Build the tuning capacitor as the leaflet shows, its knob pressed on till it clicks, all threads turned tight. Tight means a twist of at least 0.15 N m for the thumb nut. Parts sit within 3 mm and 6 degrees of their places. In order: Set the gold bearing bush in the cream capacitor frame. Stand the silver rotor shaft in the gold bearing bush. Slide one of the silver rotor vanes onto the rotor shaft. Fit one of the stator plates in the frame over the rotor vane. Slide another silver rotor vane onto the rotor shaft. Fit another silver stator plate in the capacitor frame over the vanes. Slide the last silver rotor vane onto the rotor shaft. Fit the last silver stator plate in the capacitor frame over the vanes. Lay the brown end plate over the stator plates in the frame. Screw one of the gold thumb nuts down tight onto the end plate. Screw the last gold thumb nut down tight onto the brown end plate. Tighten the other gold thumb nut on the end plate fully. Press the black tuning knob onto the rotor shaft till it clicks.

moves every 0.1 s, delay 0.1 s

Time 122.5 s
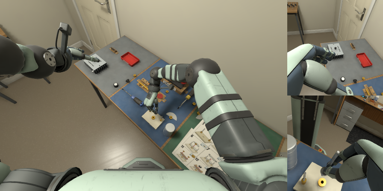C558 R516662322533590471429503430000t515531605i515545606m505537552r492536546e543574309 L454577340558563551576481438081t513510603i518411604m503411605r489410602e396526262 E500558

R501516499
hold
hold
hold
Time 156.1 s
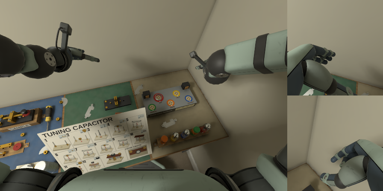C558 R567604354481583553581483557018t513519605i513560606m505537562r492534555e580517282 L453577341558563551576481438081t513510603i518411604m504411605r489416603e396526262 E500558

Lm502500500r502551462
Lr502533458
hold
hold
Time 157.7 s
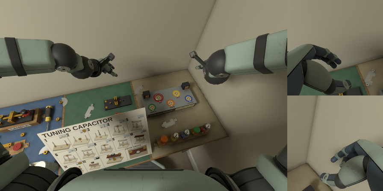C558 R567604354481583553581482557018t513519605i513560606m505537562r492534555e580517281 L469611352550585517546491412033t513484605i520439606m505438605r491466556e408533285 E500558

L520540514500515512500t500497500
L520541513500515512500t500492498i500505499m500506499r500500499
L521541513500515512500t500500499i500501500m500501500
L521540513501515512500t500501500i500499500
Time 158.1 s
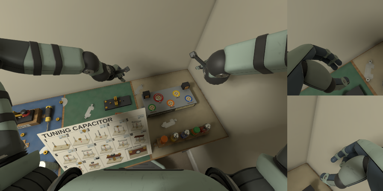C558 R567604354481583553581483557018t513519605i513560606m505537562r492534555e580517281 L478630358534594506524497403021t513478604i520444605m505443605r491466555e423542300 E500558

L521541512502515513500t500502501
L521542512503515513500m500499500
L520543512504515512500
L519544511504515512500
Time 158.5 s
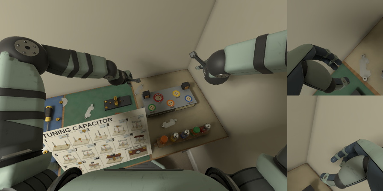C558 R567604354481583553581483557018t513519605i513560606m505537562r492534555e580517281 L486648364518598503503503400026t513480605i520441605m505442605r491466555e437553308 E500558

L516545509505515512500
L513543507505513510500
L507538503504510508500
L503527501503506505500
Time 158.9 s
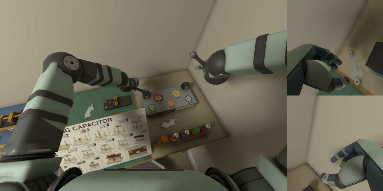C558 R567604354481583553581483557018t513519605i513560606m505537562r492534555e580517281 L491667367503600507483508402026t513480605i520441605m505442605r491466555e449567310 E500558

L500514499
hold
hold
L499499499
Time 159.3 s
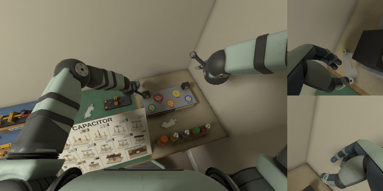C558 R567604354481583553581483557018t513519605i513560606m505537562r492534555e580517281 L492670367502600509481509402026t513480605i520441605m505442605r491466555e451570311 E500558

L499502499
L496510499500499500500
L494517500
L493521500500498500500
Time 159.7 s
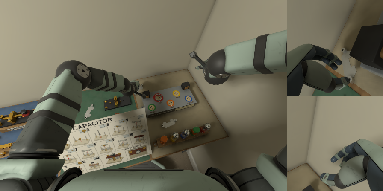C558 R567604354481583553581483557018t513519605i513560606m505537562r492534555e580517281 L490674368502600508482509402026t513480605i520441605m505442605r491466555e451573311 E500558

L494521500
L495518499500498500500
L497513499
hold
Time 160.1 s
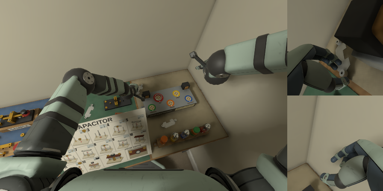C558 R567604354481583553581483557018t513519605i513560606m505537562r492534555e580517281 L489682368501600508484508402026t513480605i520441605m505442605r491466555e452580310 E500558

L500501499
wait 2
Lt500497500i500502500m500502500
Lt500494500i500505500m500505500
hold
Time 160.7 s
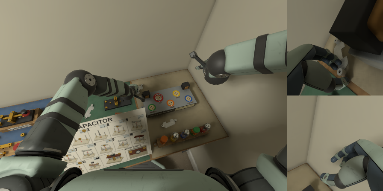C558 R567604354481583553581483557018t513519605i513560606m505537562r492534555e580517281 L489682368501600508484508402024t513479605i520442605m505443605r491466555e453580310 E500558

Lt500495500i500505500m500505500
Lt500495500i500505500m500505500
Lt500494500i500506500m500505500
Lt500499499i500506499m500505500
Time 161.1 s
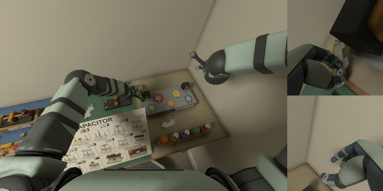C558 R567604354481583553581483557018t513519605i513560606m505537562r492534555e580517281 L489682368501600509484509402014t512474605i520447606m505449605r491466555e453580310 E500558

Li500507499m500505500
Li500506500m500505500
L499501498500500500500i500505500m500505500
Li500505500m499500500
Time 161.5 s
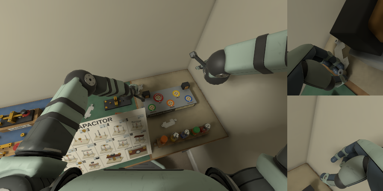C558 R567604354481583553581483557018t513519605i513560606m505537562r492534555e580517281 L489682368501600509484509402009t512475604i520454606m505454605r491466555e453580310 E500558

Lt501495499i499501499m500501499
L499501498t501490497i499502498m500502498r500500498
Lt501487496i499504497m500505497
Lr500500498
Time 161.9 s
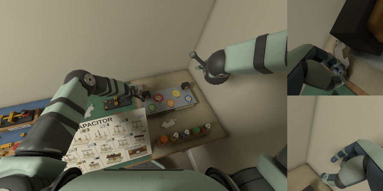C558 R567604354481583553581483557018t513519605i513560606m505537562r492534555e580517281 L489682368501600509484509402007t512474604i520455605m505455605r491466554e452580310 E500558

Lr500500498
Lr500500498
Lt501489497r500500498
hold
L500498499r500500498
L500493499
L500485500e494490501
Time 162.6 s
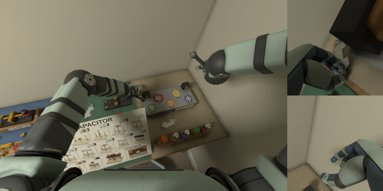C558 R567604354481583553581483557018t513519605i513560606m505537562r492534555e580517281 L489682368501600508484509402005t512473604i521455605m505455605r491466550e452579310 E500558

L499478500r500499498
L498477499
L499485499
hold
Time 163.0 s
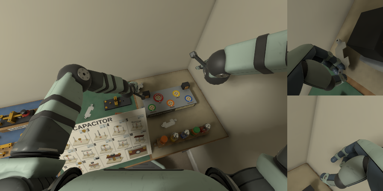C558 R567604354481583553581483557018t513519605i513560606m505537562r492534555e580517281 L489674368501600509484509402005t512473604i521455605m505455605r491465548e450573311 E500558

Li498505498r500499499
L500499499
L497496497500501499500
L488486491499504495500
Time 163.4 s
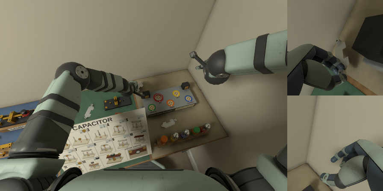C558 R567604354481583553581483557018t513519605i513560606m505537562r492534555e580517281 L489674368501600508484509402005t512473604i520454605m505455605r491464547e449572310 E500558

L477475485498508491500
L469467480497511488500
L465464476496513487500
L463463474495513486500
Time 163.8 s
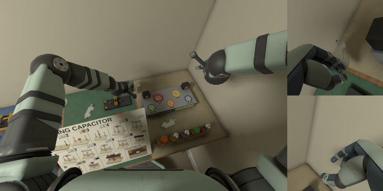C558 R567604354481583553581483557018t513519605i513560606m505537562r492534555e580517281 L480663362515599504473508404005t512473604i520454605m505455605r491464547e430559307 E500558

L462466473495513487500
L460472472494514487500e445488470
L457480470494514487500e450496469
L455492469493513488500e459506473
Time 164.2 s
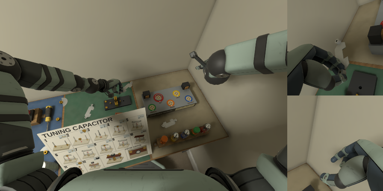C558 R567604354481583553581483557018t513519605i513560606m505537562r492534555e580517281 L465650351532594493457508410005t512473604i520454605m505455605r491464547e408553295 E500558

L455503468493513489500
L456513469493513489500
L459518470492513490500
L465519474493512492500
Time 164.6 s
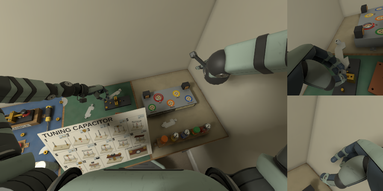C558 R568604354481583553581483557018t513519605i513560606m505537562r492534555e581517282 L446653338544587477442508419005t512473604i520454605m505455605r491464547e397561288 E500558

L474516480495509494500
L487509489497505496500
L497502496
hold
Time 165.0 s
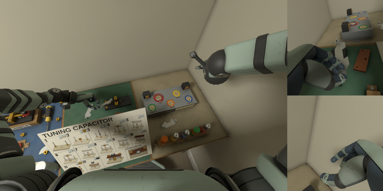C558 R568604354481583553581483557018t513519605i513560606m505537562r492534555e581517281 L437658331548581467434508425005t512473604i520454605m505455605r491464547e395568286 E500558

hold
hold
hold
L502498498
hold
